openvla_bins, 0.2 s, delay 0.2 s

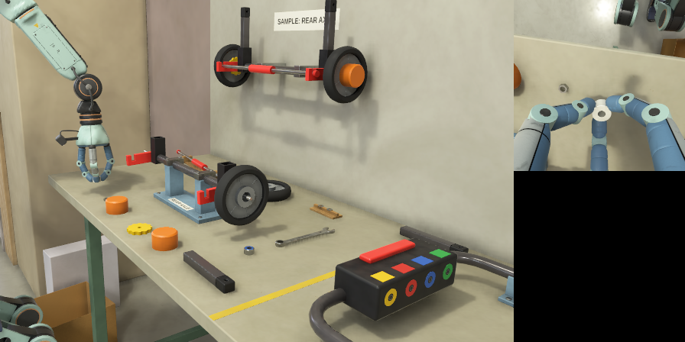R -455 17 1345, 5 99 16, -24 -14 96, 15, tips 0 -13 146, 15 8 146, -13 8 146. Base. Camera 422, 2 -97 -25

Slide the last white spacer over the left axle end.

133 117 140 100 103 112 0 128 128 128 128 128 128 128 128 128 128 128 128
